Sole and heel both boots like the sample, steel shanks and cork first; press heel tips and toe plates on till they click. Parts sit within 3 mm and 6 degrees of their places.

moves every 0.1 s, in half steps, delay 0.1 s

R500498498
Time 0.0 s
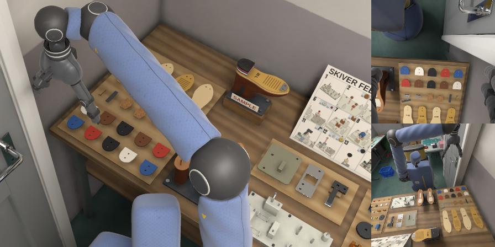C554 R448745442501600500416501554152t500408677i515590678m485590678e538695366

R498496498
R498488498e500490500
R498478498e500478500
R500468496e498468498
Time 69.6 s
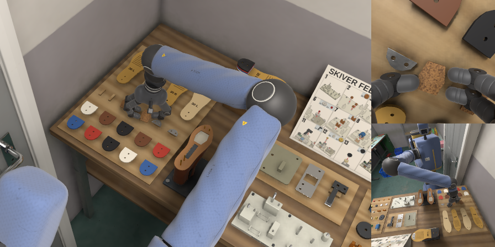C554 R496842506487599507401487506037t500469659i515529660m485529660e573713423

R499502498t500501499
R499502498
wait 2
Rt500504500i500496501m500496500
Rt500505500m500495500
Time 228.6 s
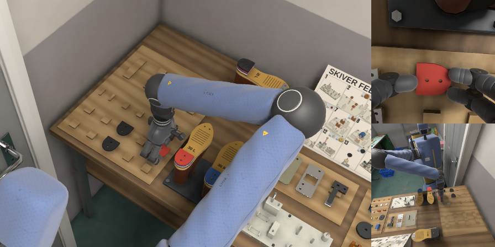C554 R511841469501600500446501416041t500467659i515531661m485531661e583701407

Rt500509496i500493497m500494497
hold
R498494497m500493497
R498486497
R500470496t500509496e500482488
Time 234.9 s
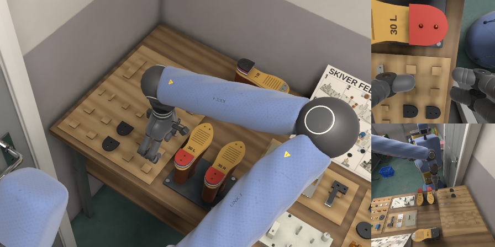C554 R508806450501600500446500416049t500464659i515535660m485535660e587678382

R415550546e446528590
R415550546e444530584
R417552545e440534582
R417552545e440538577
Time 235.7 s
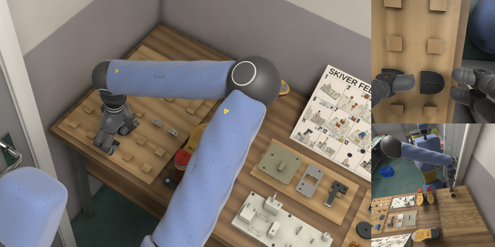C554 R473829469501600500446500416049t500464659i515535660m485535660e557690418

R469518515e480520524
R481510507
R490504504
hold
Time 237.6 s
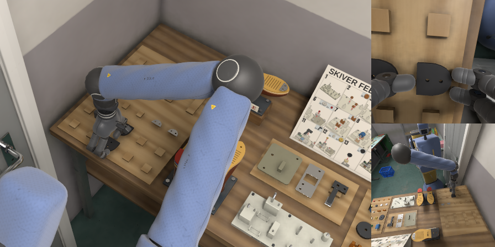C554 R467841473500600500447500415049t500464659i515535660m485535660e551700427

Ri500495500
Rt500506500i500495500m500495500
Rt500504499i500498499m500498499
Rt500507497i500495498m500495498
Rt500509495i500493496m500493496
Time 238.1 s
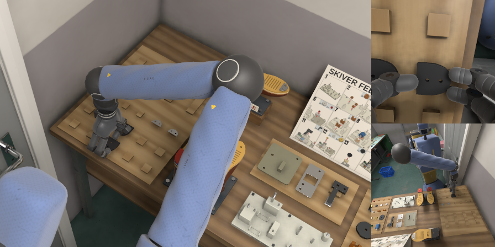C554 R468841473500600500447500415041t500468660i515531661m485531661e551700427

Ri500493497m500493497
R499494498t500509496i500492497m500492497
R499486498
R502474496e504484488
R511460491e511474479
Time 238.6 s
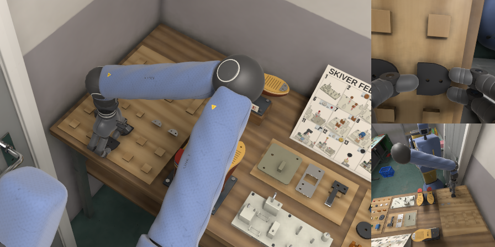C554 R468840473500600500447500415040t500468659i515531660m485531660e551699427

R524446485e525468468
R536436478e539464457
R550434471e551464445
R565436464e560466437
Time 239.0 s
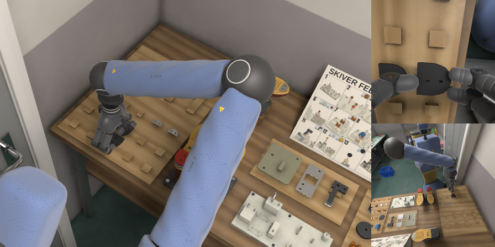C554 R474827469500600501447501415040t500468659i515531660m485531660e560689416

R575440458e568468427
R579446453e570472423
R583448451e571478421
R584448453e569480417
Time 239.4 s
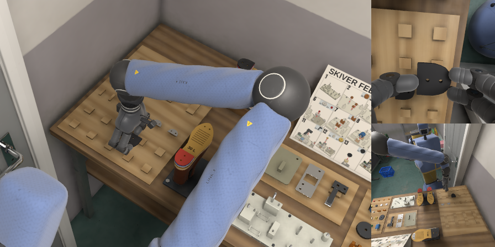C554 R489816461500600501447501415040t500468659i515531660m485531660e571684403

R584452453499502498500e565484415
R585456452e564488413
R582462454e559494416
R579470456e556500423
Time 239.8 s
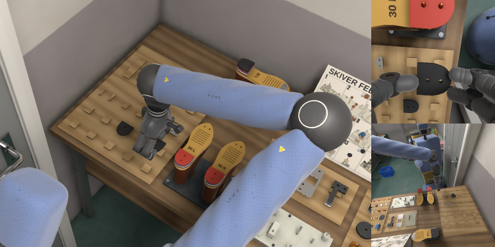C554 R509806451500600501447501415040t500468659i515531660m485531660e587679383

R568482462e547506435
R556490470
R540498477
R524500485
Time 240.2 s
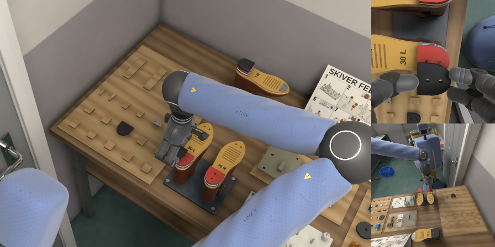C554 R524802443500600501447501416040t500468659i515531660m485531660e598680368

R509500492
R502498496
R499498498
hold
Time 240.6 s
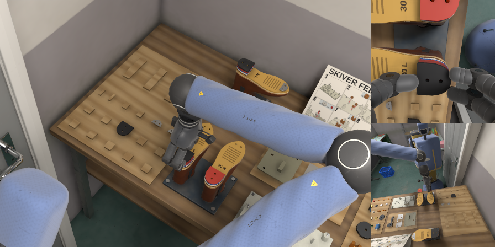C554 R528802441500600501446501416041t500468659i515531661m485531660e600681365

hold
R497500499
R496504498
R496506498
R497504499
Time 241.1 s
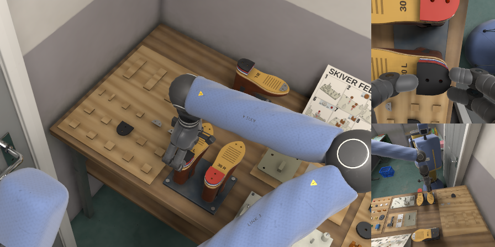C554 R528803441500600500446500416041t500468660i515531661m485531660e600682366

R497504499
R497504499
R497502499
hold
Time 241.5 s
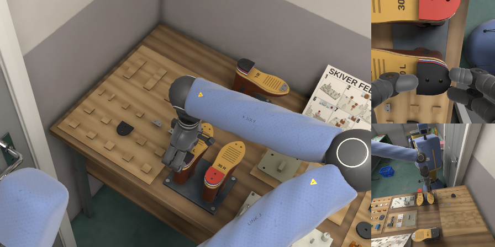C554 R528805441500600500446501416041t500468660i515531661m485531660e600682366

R497498499
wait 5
R497502499t500515493i500488496m500488496
R497506499t500522489i500482493m500482493
R497510499t500523488i500481492m500482492
R497516499
R497520499m500481492
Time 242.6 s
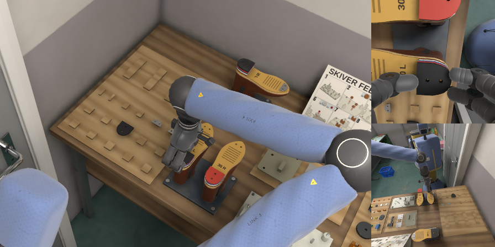C554 R528805441500600501446501416041t500468659i515531660m485532660e601683367

R497522499
R497522499
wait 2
R497514499
R496506498
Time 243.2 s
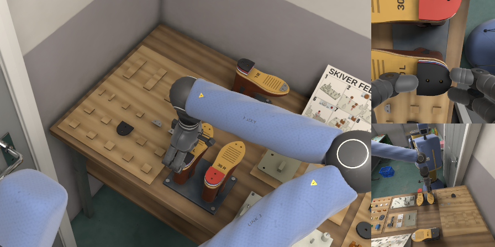C554 R528805441500600501446500416041t500468659i515532660m485532660e601683367

R496498498
R496494498
R496492498
hold
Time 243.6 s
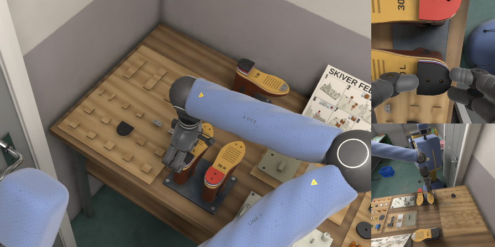C554 R528805441500600500446501416041t500468660i515531661m485532661e601683366

hold
R496496498
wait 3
Rt500520490i500484493m500484493
Rt500509497i500493498m500493498
R497494499t500499500i500501500m500501500
Rt500498500i500502500m500502500
Rt500496500i500504500m500504500
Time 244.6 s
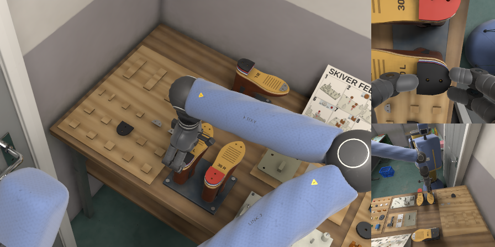C554 R528805441500600501446501416041t500468660i515531661m485532661e601683366

Rt500495500
Rt500497499
Rt500499499i500501499m500500499
Ri500500499
hold
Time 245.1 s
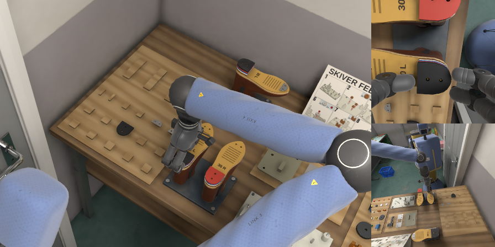C554 R528805441500600501446501416048t500464659i515535660m485534660e601683366

R496496498
R496490498
R496484500
R492474505
R484468512
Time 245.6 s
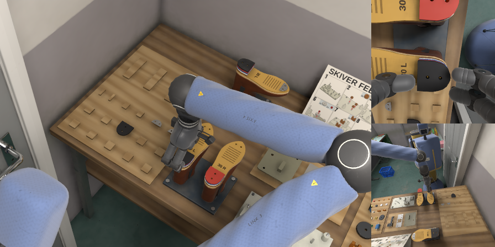C554 R528802441500600500446501416048t500464659i515535660m485534660e601682366

R473470524
R463476535e469484529
R452490544e461488548
R443506552e459498563
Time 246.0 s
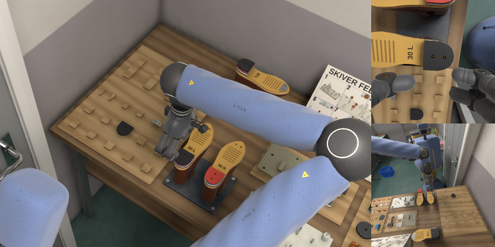C554 R520797449500600500447500416048t500464659i515535660m485534660e593678373

R440528559e456510577
R440544559e456520581
R437550558e457526583
R439552557e456530581
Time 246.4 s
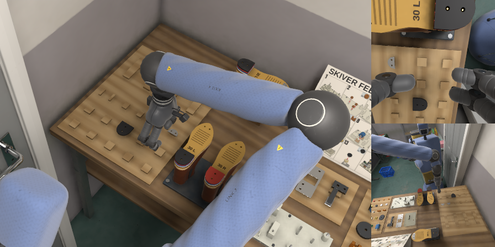C554 R508804460501600500446500416048t500464659i515535660m485534660e584679386

R439554557e455534580
R438554560e453538576
R440554559e451538573
R439554557
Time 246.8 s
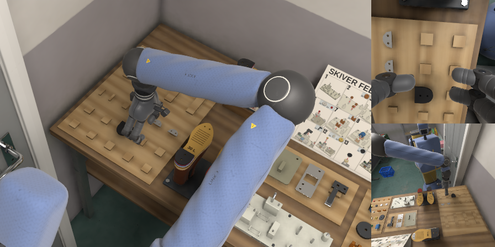C554 R495817473501600499446500416048t500464659i515535660m485534660e572685404

R442550555
R447548552
R455540542
R463532532
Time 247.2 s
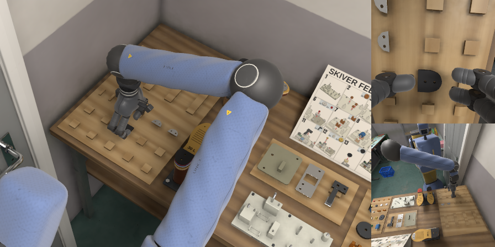C554 R483828485500600499446500416048t500464659i515535660m485534660e560694419

R476520522e477518524
R485510514
R490502506
hold
